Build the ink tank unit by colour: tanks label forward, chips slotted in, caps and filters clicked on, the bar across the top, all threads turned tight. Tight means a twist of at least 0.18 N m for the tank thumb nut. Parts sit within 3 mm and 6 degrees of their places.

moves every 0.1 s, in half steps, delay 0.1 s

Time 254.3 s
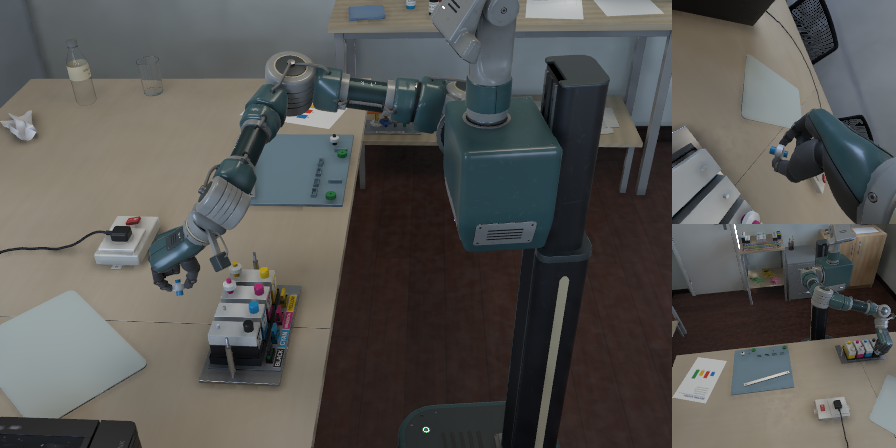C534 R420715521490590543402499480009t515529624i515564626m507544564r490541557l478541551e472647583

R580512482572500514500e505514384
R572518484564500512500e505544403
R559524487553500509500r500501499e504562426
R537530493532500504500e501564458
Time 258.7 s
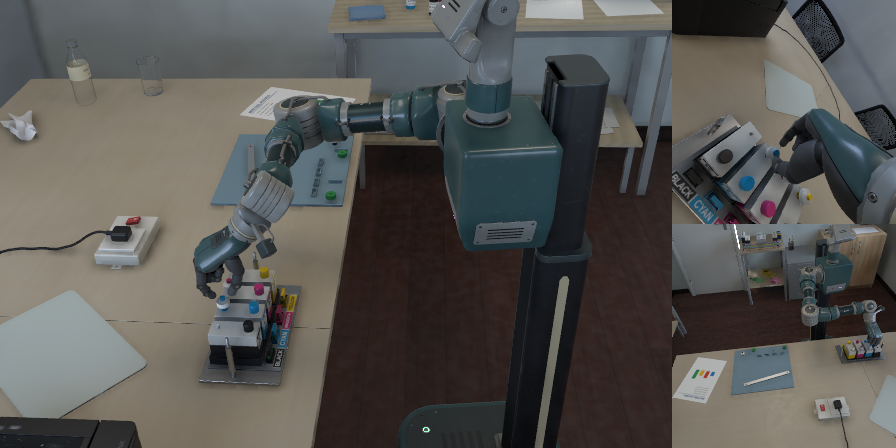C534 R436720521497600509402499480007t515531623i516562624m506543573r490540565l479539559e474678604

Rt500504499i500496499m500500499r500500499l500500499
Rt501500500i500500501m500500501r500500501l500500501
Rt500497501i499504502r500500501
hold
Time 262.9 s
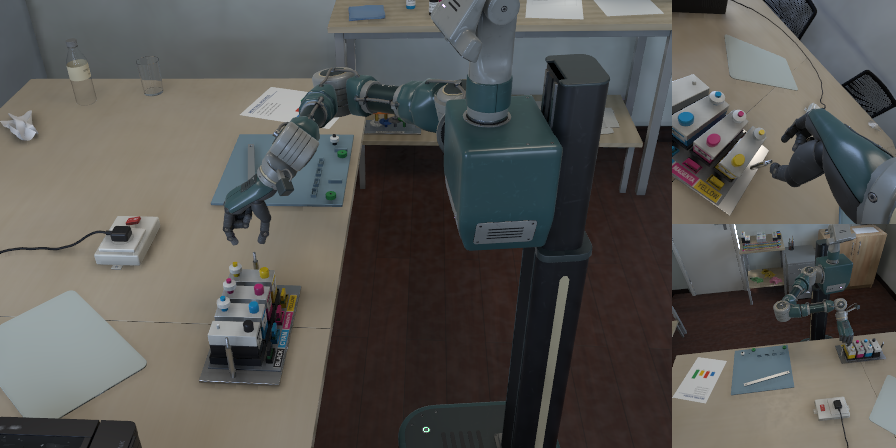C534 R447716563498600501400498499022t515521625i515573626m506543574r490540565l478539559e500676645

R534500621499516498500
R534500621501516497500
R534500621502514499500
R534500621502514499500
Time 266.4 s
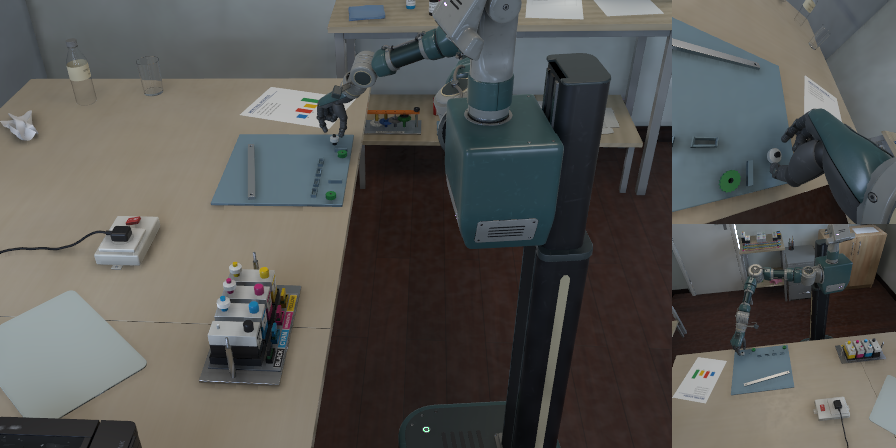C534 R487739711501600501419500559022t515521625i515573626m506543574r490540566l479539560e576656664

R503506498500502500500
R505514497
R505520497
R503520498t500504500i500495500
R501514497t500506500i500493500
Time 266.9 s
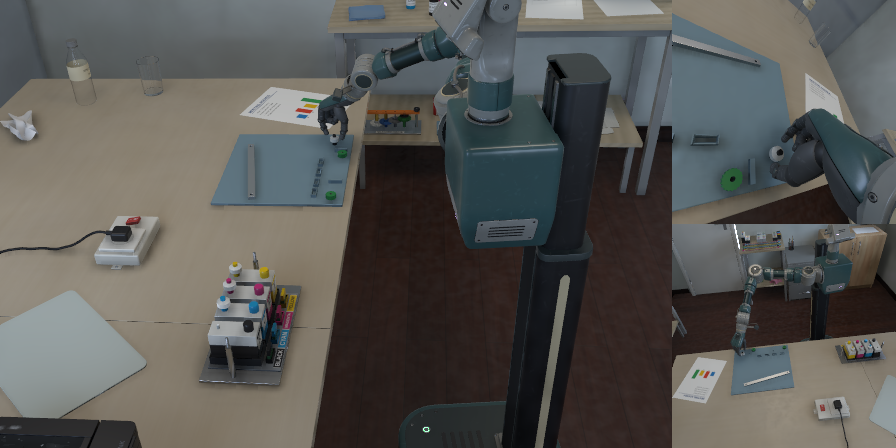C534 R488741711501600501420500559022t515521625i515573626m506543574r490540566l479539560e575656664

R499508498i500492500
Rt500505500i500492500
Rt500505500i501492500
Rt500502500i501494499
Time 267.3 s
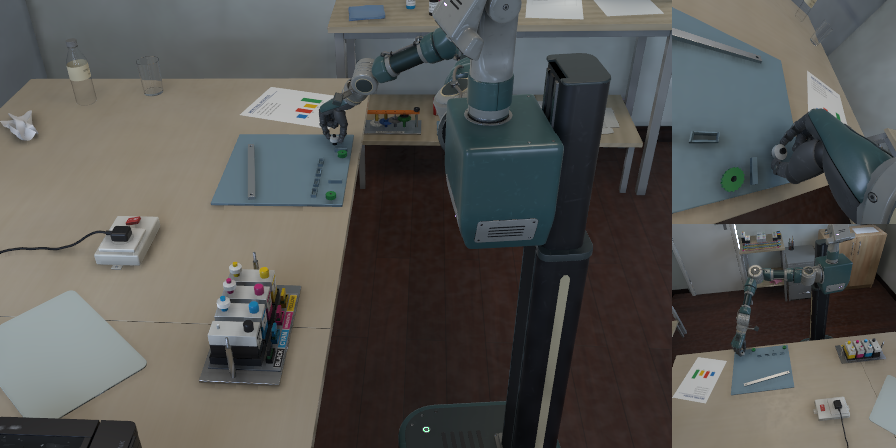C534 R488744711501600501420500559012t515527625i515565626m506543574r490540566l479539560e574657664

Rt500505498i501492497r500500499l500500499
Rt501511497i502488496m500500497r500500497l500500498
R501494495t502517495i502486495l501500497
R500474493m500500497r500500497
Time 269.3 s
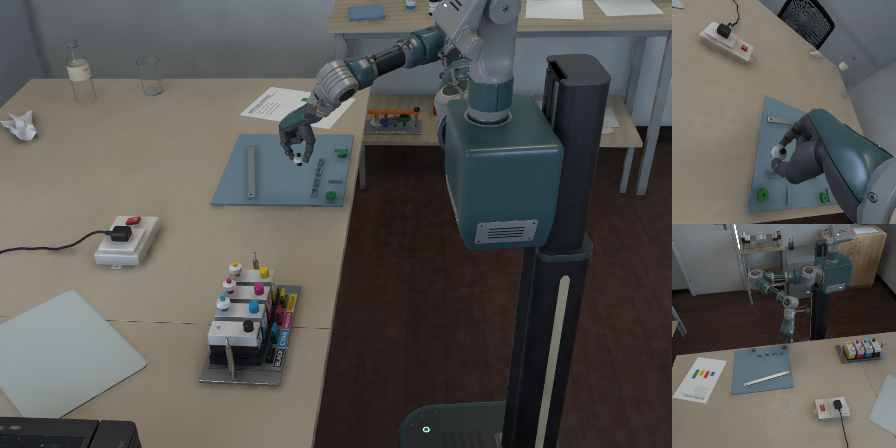C534 R467714631500600502409499542011t515528624i515562626m506545563r490542556l478542551e559661667

R468494367500490500500
R468492367500490500500e358536466
R469492366500490500500e357530451
R468492367500490500500e362528436
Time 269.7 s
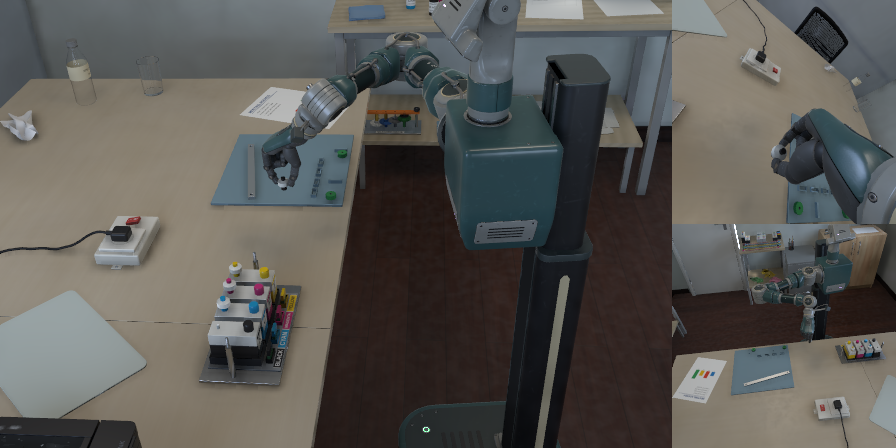C534 R459713603500600502406499535011t515528624i515562626m506545563r490542556l478542551e530670663

R468494367498490501500e370526422
R468494364498490501500e378518411
R469494366500490500500e387516399
R467490365500490500500e399510392
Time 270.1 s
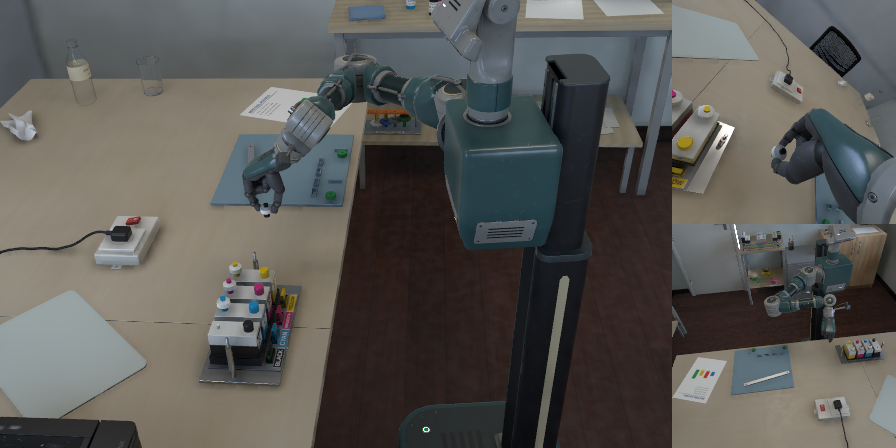C534 R452712575500600501404499529011t515528624i515562626m506545563r490542556l478542551e501675646

R467492365498488501500e415504392
R469492366498488501500e428500389
R469494366500490500500e437500382
R468494367501490502500e448496380
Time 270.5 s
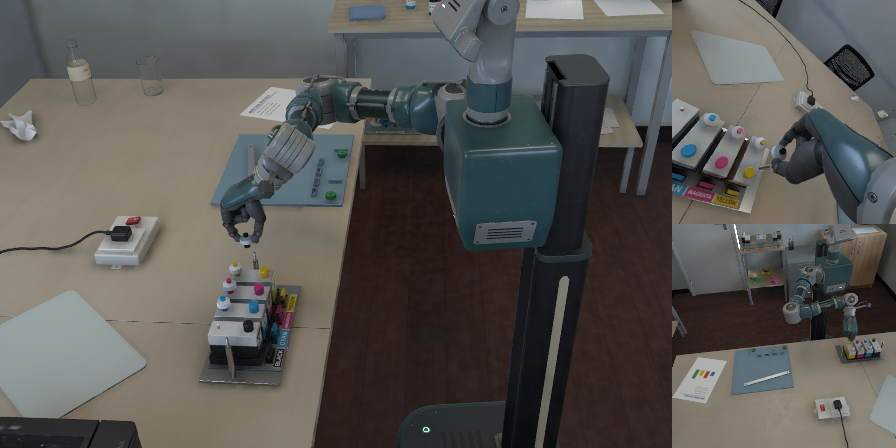C534 R444710543500600501402500520011t515528624i515562626m506545563r490542556l478542551e478676616

R468494367499490503500e459492380
R471500372498490501500e472496390
R473510384498492501500e482500400
R481532419499494503500
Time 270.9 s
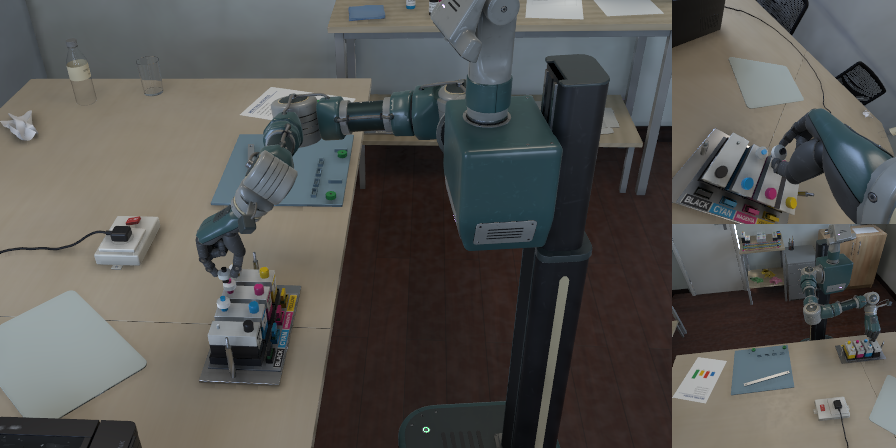C534 R437709519500600501401500514011t515528624i515562626m506545563r490542556l478542551e472674597

R490550458
R498552488
R501544497
R502524499
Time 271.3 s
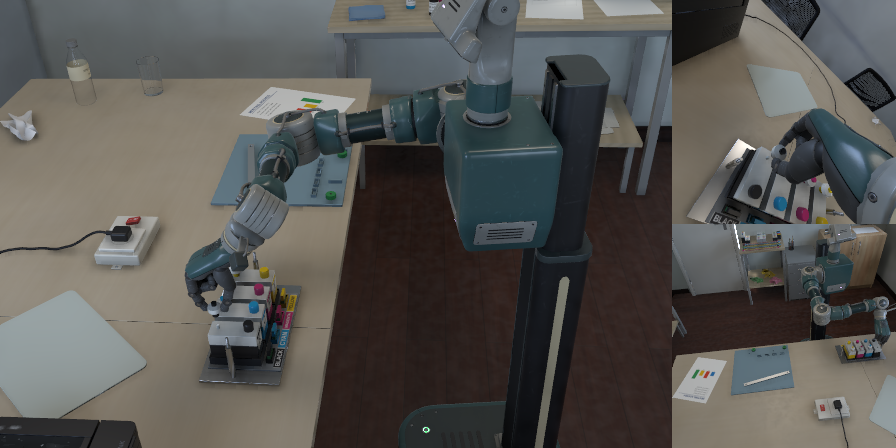C534 R434719508499600501401499512011t516528624i515562626m506545563r490542556l478542551e472679587

R503510501
hold
hold
hold
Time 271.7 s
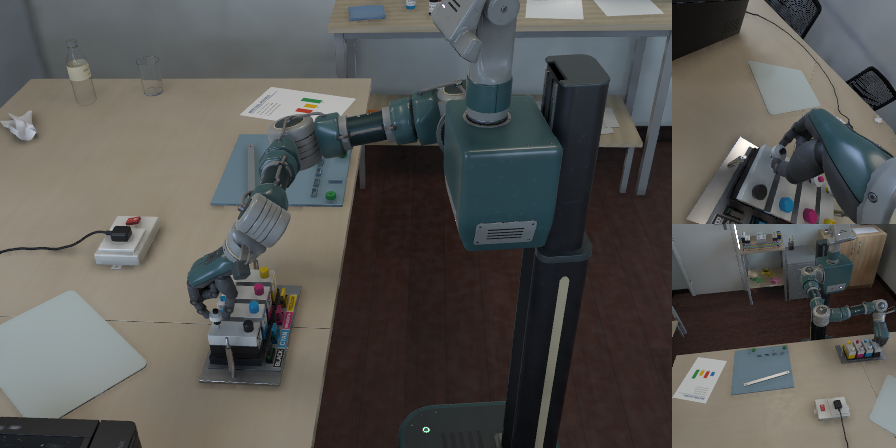C534 R434721508499600501401499512011t516528624i515562626m506545563r490542556l478542551e472680587

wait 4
R503502501
R502504503503498501500
R501508502505498501500
R502508499
R503510498
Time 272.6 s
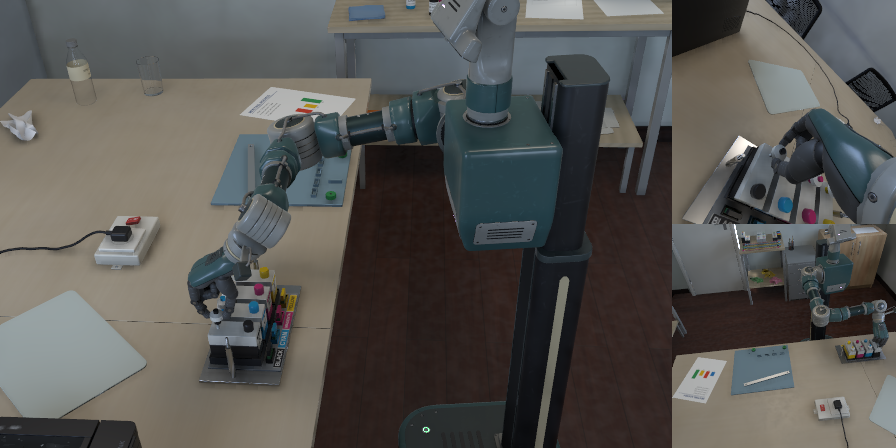C534 R434722509498600503401498511011t516528624i515562626m506545563r490542556l478542551e472680587

R502510499
R502510499
R502510499t500513497i502487496r500501500
Rt500509498i502492498
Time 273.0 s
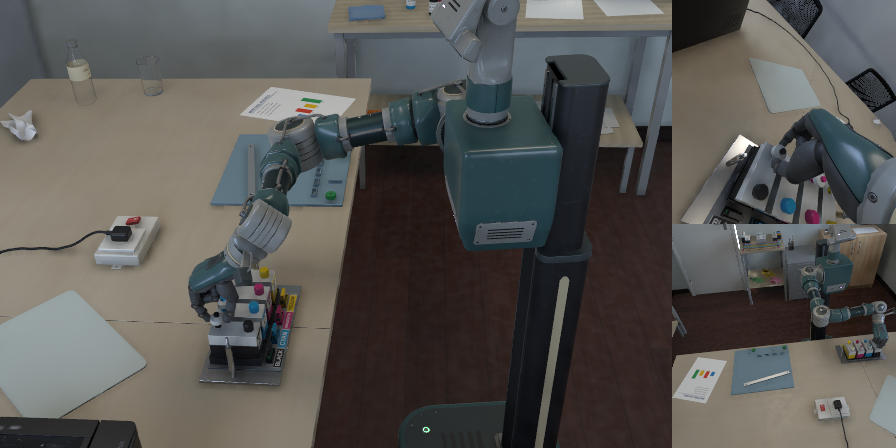C534 R434725509498600503401498511011t516528624i515562626m506545563r490542556l478542551e472682587

R502502499t500507498i501493498l500500501
Rm500500501r500500501
Rr500499501
Rm500500502r500499501l501499501
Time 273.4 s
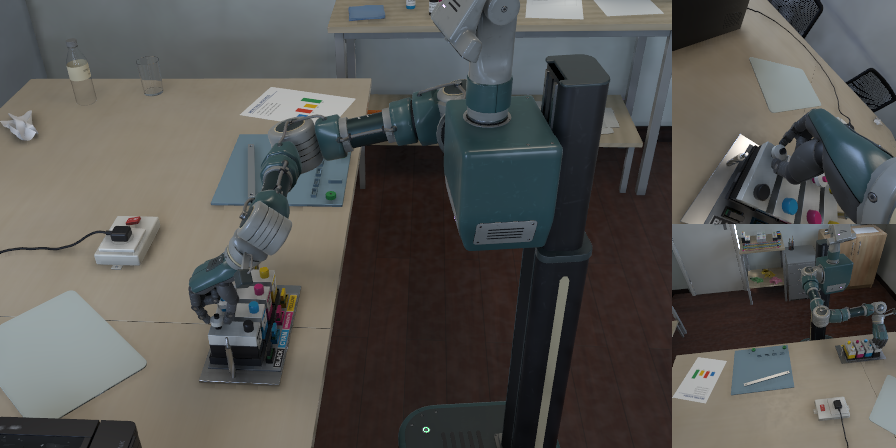C534 R434725509498600503401498511011t515527624i515563626m506545563r490543556l478542551e472682587

hold
Rt500506499i501494498m500500501
Rt500502500i500498500m500500499l500501500
Rt500499500i500501500
Rt500499500i500501500
Rt500498500i500502500
Rt500497500i500502500
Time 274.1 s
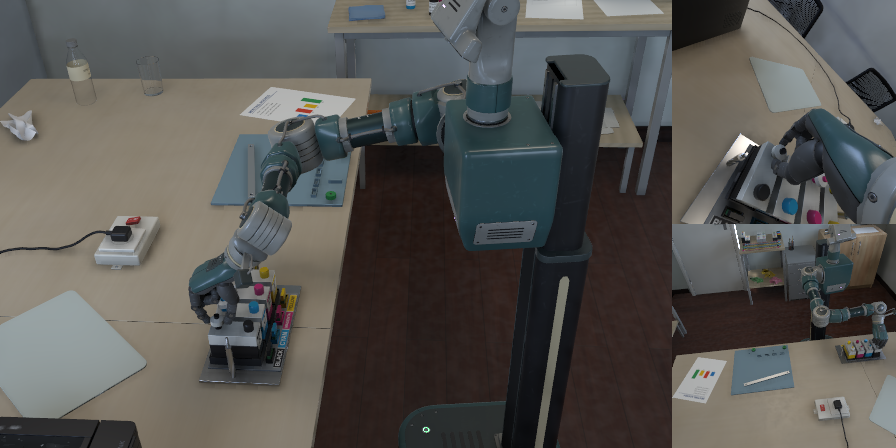C534 R434725509498600503401498511014t515526624i515565626m506544564r490542557l478542552e472682587

Rt500497500i500503500
Rt500498500i500504500m500500502r500500502l500499501
Rt500501500m500497504l501497503
Rm500498507r500498506l501498504
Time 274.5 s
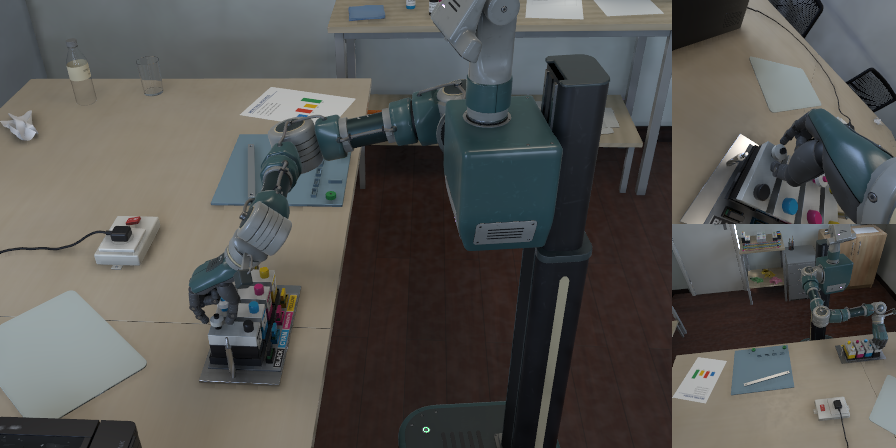C534 R434725509498600503401498511018t515523624i515569626m506544565r490542558l478541553e472682587

Rm500500507l500500502
R503492498499500498500i500500499m500500503r500499505l500500502
R503484498497500499500m500500502r500500502l500500502
R503480498497500499500m500500502r500500502e498486504
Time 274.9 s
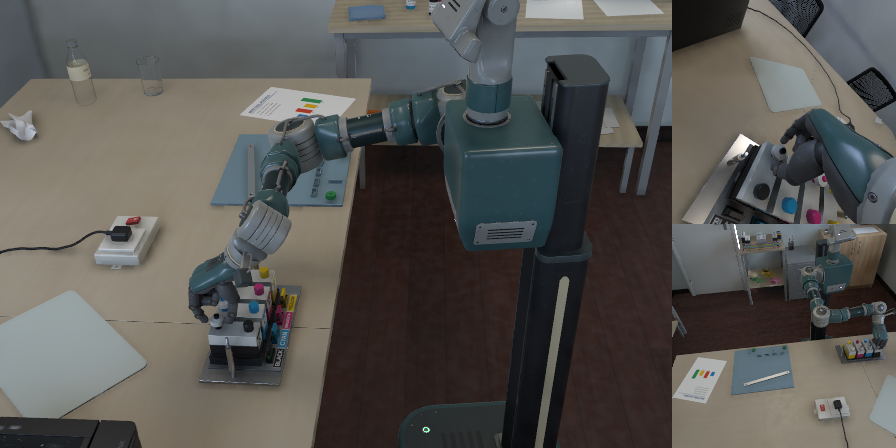C534 R434724508499600502401499511016t515525624i515569625m506542572r490540565l478539557e472682588

R502482496497500499500l501500502
R502488496499500498500
Rm500501501
Rl500500501
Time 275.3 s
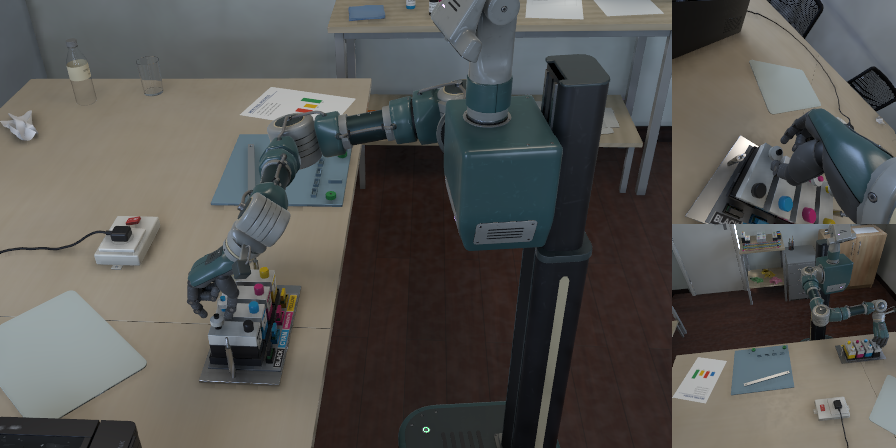C534 R435721508500600501401500511017t515525624i515570625m506543574r490540566l479539559e472680588

Rt500502500i500499500
Rt500504500i500496500
Rt500504500
Rt500504500i500496500
Rt500503500i500496500
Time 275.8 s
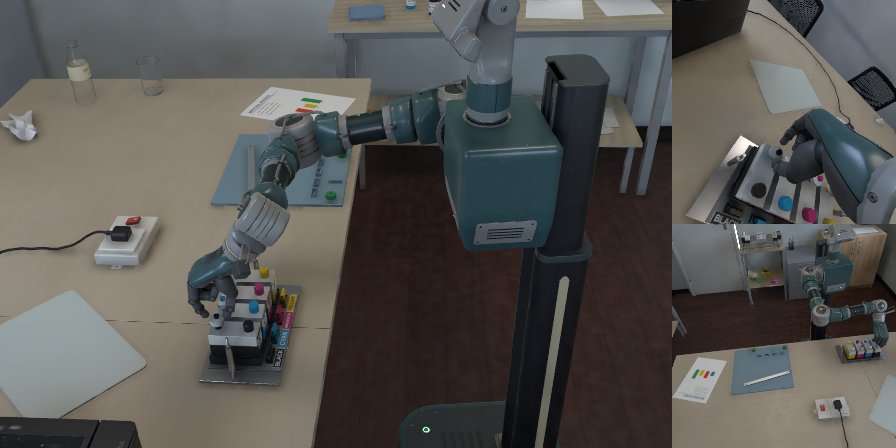C534 R435721508500600501401500511011t515529624i516566625m506543574r490540566l478539559e472680588

Rt500503500i500496500
Rt500503500i500496500
Rt500503500i500496500
Rt499503500i500496500
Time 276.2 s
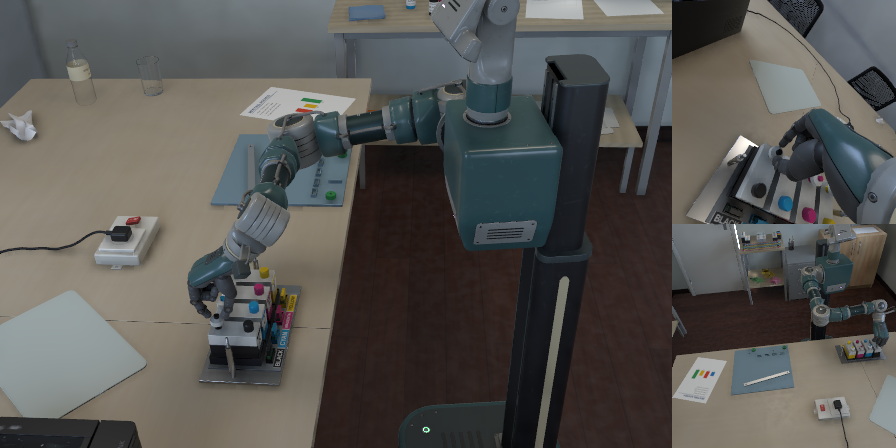C534 R435721508500600501401500511005t516532624i516561625m506543574r490540566l478539559e472680588

Rt499504500i500496500
Ri501496500
Rt500504500i500496500
Rt500501500i500499500
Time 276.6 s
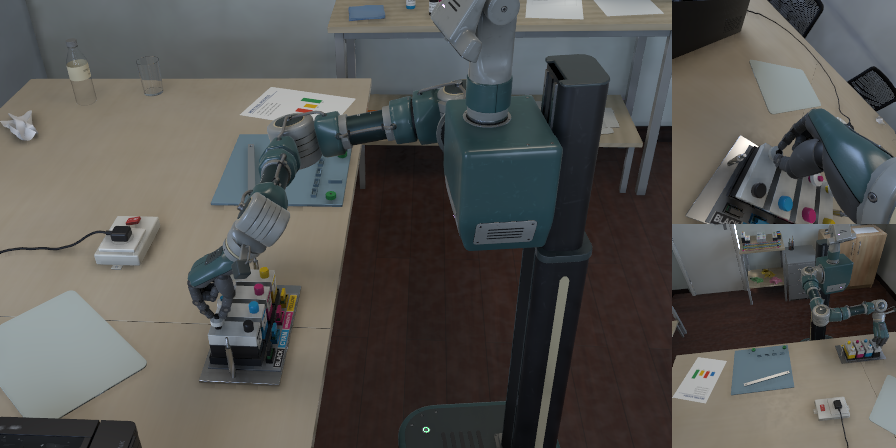C534 R435721508500600501401500511000t515536624i516558626m506543574r490540566l478539559e472680588

Rt501505498i501495498r500500499
Rt501510497i502489496m500500497r500500497l500500498
Rt501513495i502486494l501500497
R503502498i502487495m500500497r500500497
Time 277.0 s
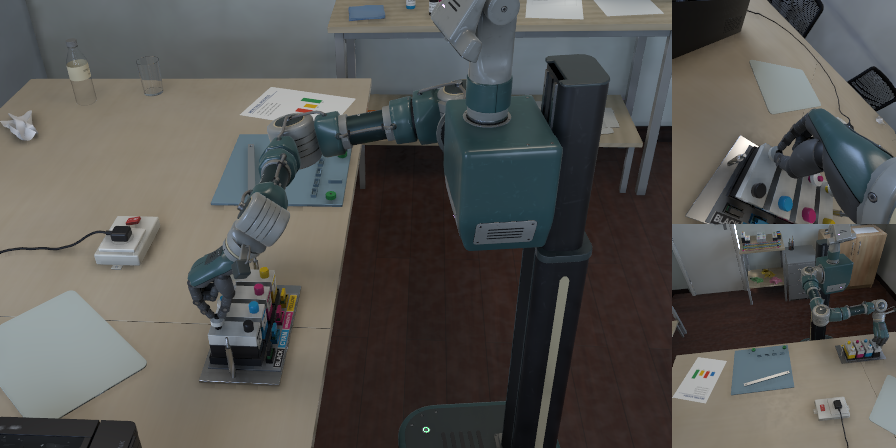C534 R435721508500600501401500511000t515537624i516556625m506543572r490540564l479539558e472680588

R503510498t501509497i501491497m500500497r500500497l501501498
R503524498t501504499i501496499m500500497r500500497l500500498
R504532500t501505499i501495499m500500497r500500497l500500498
R504538500t501506498i501495498m500500497r500501498l500500498
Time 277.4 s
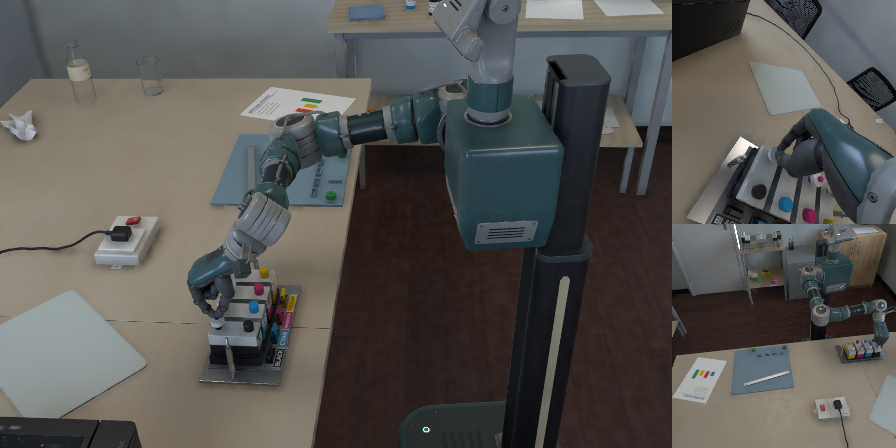C534 R434721508499600501401498511000t515541623i517551623m506544569r490540561l479540555e472680588

R504544500t501507498i501493498m500500497r500501498l500501498
R504550500t501509497i501493497m500500497r500501498
R504552500i501492497r500501498l500501498
Rm500501498
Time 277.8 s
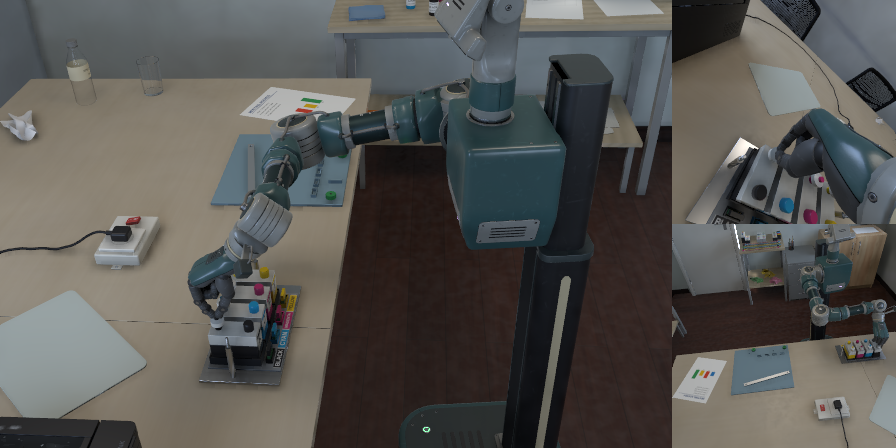C534 R434721508497600500401497511000t515541622i517551623m507544565r490541557l478541552e472681587

hold
Rm500501498r499501499l500501499
R504548500
R504526500501500497500t501504499i501497499m500500502r500500501l500500501
R504504500500500500500t500495501i499506501m500499507r501497503l501499502
R503498498t500489502i498512502m500499506r500499505l501498507
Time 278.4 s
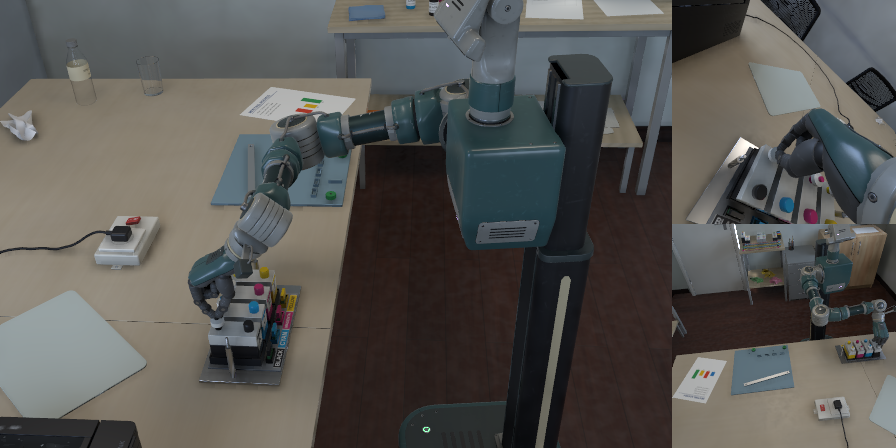C534 R434721508498600500401498511000t515541622i517552623m507545564r490542557l478542552e472681588

Rt500487502i498513502m500499508r500499505l500498504
R504498500t500489501l500499502
R505494501t500496500i500503500r500500502l500500502
R503480501r500500502
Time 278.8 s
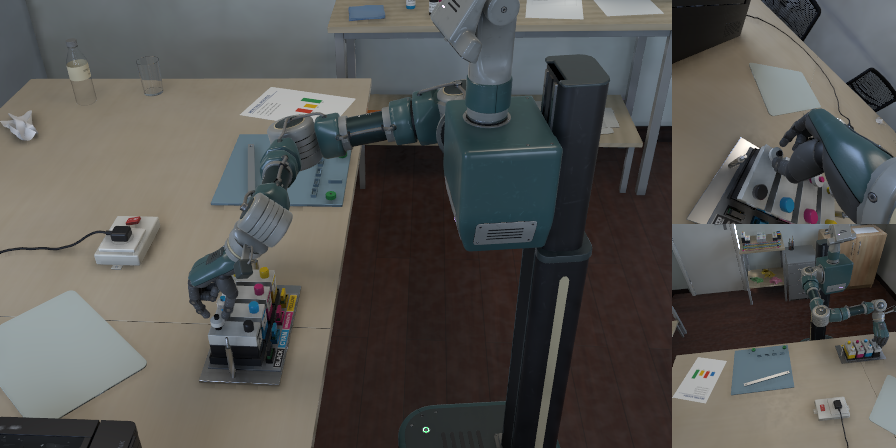C534 R435721508498600500401498511011t515528624i515565625m507543574r490540563l478539557e472681588

R502466499t500501500r500500502e496476500
R501462497r500500502l501500501
R501466497r500500502
R501480497
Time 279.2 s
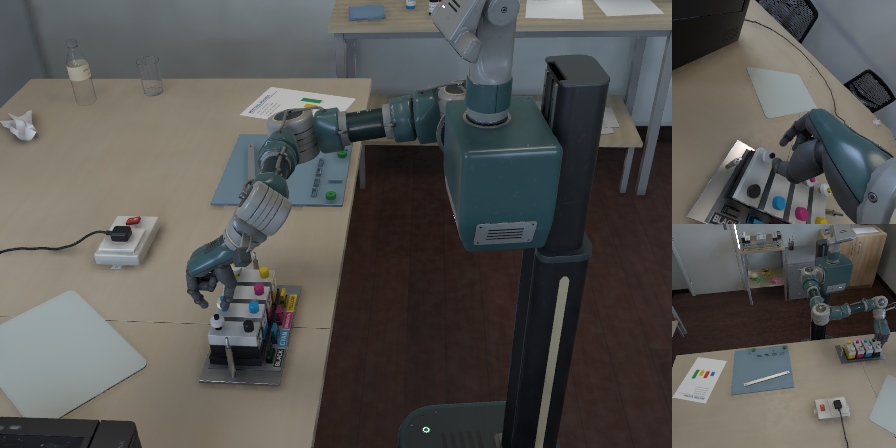C534 R435715508497600500401497511010t515529624i515564625m507543574r490540565l479540559e471677588

Rl500499501
hold
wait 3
Rt500496501i499506501
Rt500484503i499519503
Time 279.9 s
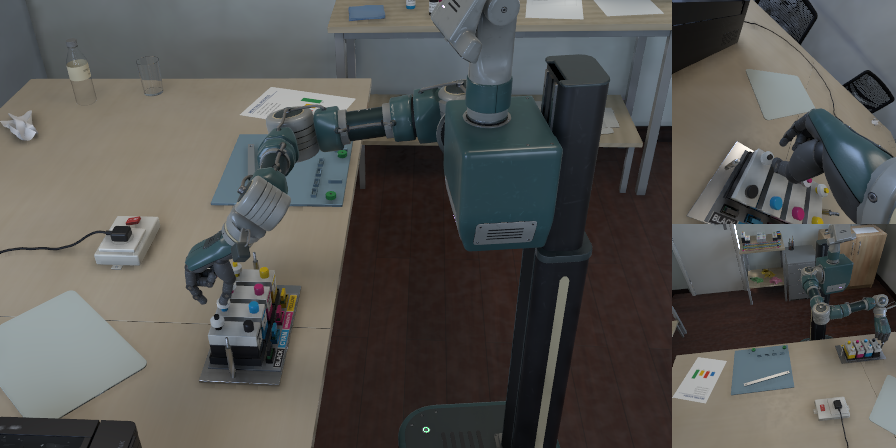C534 R434713508498600500401498511010t515529624i515565625m507543574r490540566l479539560e471676588

Rt500470501i499532500
Rt500466498i500533497
Rt500475496i501522496
hold
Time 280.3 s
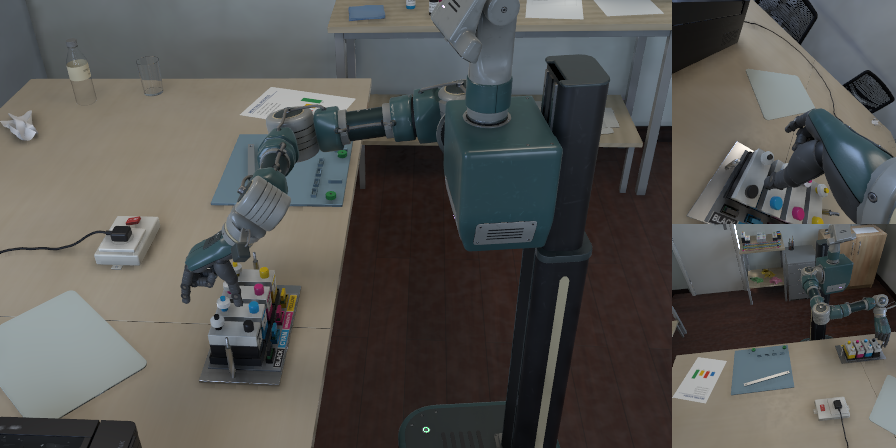C534 R434713508498600500401498511065t515493624i515603624m507543574r490540566l479539560e471676588

hold
hold
hold
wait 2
R503498526502498499500t500508502i500497501
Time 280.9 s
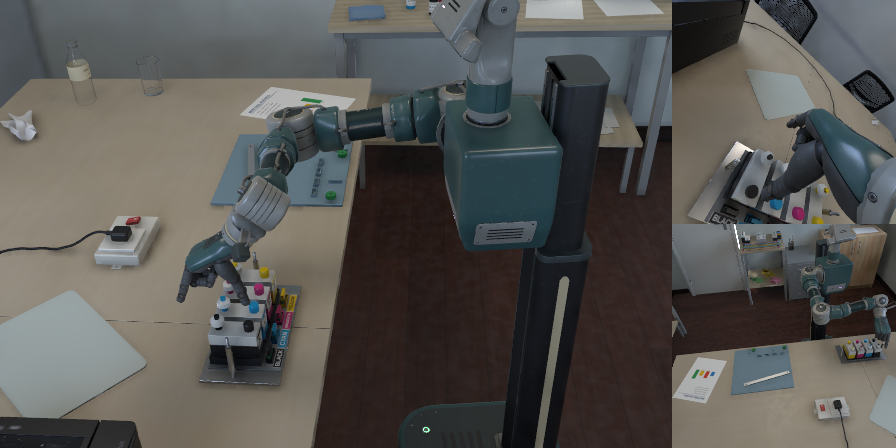C534 R434713508498600500401498511071t515488623i515606624m507543574r490540566l479539560e471676588

R502498556t501514502i500492502
R501500594504496500500t501515499i500489501
R499500616508496498500t500512495i500487500e522496603
R499500627508496498500t500510488i500489494e531490611
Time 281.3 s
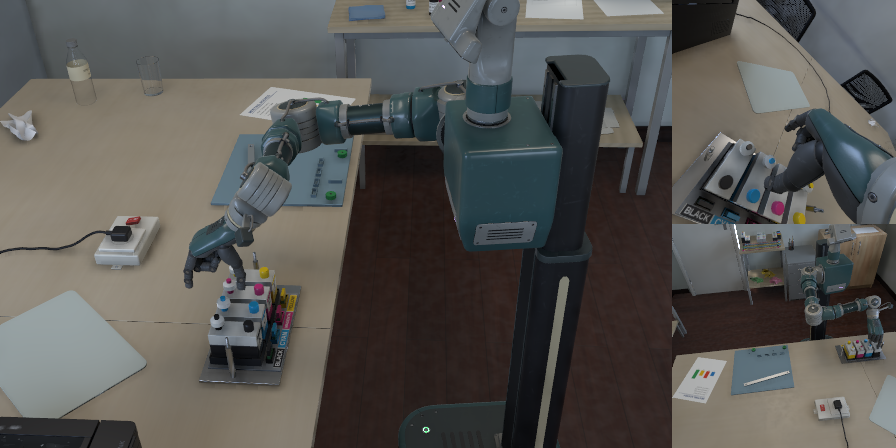C534 R434713522498600503400498509051t516503624i515595626m507543574r490540566l479539560e473676598

R500500629508496498500t500511485i500488486e541492612
R502500628509496500500t501510488i501489484e551492614
R501500626509496500500t501512493i501490489e558490605
R499500627509496500500i501490495
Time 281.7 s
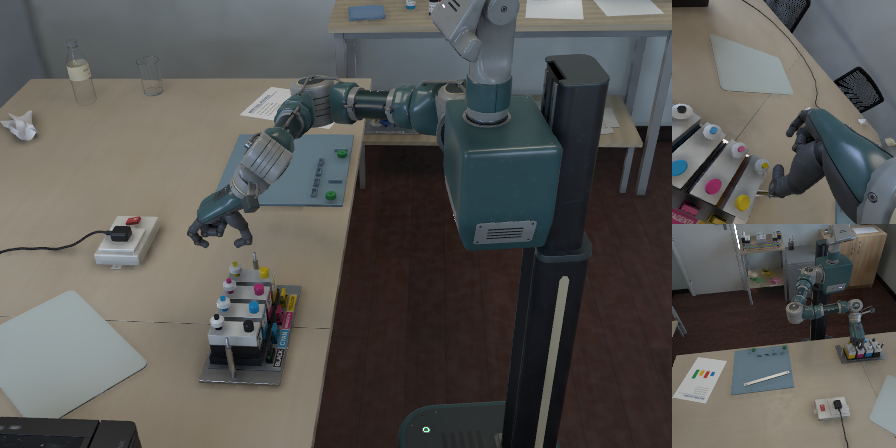C534 R434713554499600509400498505026t516519608i516577609m507543574r490540566l479539560e484674628

R499500627508494498500i501492499
R499498627508494498500t500501500
R499498627509496500500
R499500627509496500500i500499500e586486573
